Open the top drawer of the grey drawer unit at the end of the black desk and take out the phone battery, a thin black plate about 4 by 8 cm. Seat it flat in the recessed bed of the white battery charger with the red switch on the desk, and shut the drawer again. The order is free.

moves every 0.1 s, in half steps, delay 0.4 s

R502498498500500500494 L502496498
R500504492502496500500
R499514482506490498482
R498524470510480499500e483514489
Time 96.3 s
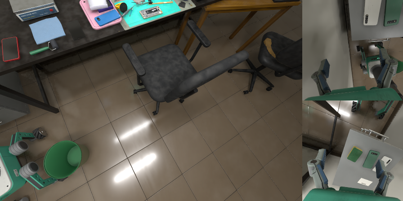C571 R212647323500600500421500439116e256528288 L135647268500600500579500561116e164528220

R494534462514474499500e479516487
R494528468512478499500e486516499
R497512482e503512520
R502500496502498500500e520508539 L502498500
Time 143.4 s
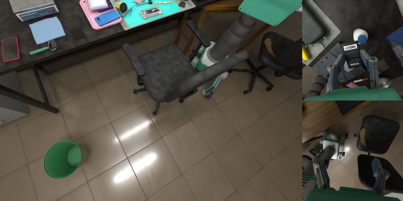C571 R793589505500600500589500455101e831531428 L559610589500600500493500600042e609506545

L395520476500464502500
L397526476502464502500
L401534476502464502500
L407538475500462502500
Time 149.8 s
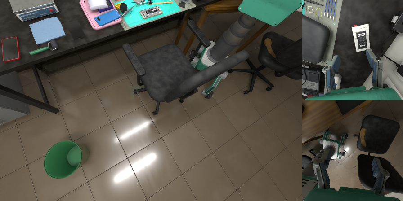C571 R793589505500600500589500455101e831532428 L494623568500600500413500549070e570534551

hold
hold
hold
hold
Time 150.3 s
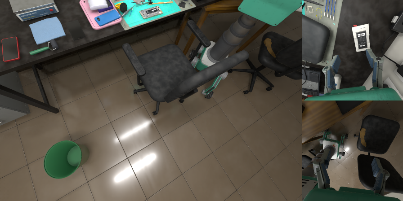C571 R793589505500600500589500455101e831532428 L494623568500600500413500549070e570534551

done
